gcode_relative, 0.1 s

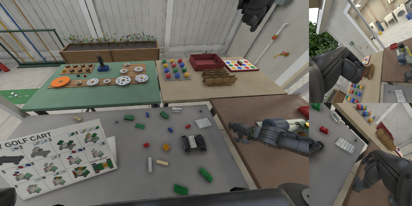R 369 -461 854, 0 0 -100, 100 -1 0, 28, tips 13 12 91, 13 67 91, 6 37 63, -8 33 55, -18 33 50. L 390 -239 1364, 19 -38 -91, -50 76 -42, 0, tips 18 -37 67, 15 -40 105, 5 -37 63, -8 -34 56, -19 -32 50. Base. Head -4 49. Camera 129 -9 1433, 66 -5 -75, -7 -100 0

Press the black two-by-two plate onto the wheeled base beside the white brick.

T1 G91 G1 X0.0 Y0.0 Z0.0 A0.0 B0.0 C0.0 S27.6
T2 G91 G1 X0.0 Y0.0 Z-22.6 A-0.9 B-0.3 C-2.3 S0.0
